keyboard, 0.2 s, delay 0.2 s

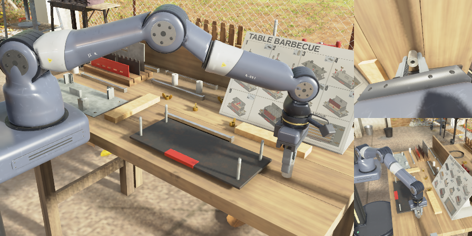R 297 544 821, 1 100 0, -54 0 -84, 25. Base. Camera 582, 1 45 89, 100 -2 0

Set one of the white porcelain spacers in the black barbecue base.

> a20 r37 w16 e2 x25
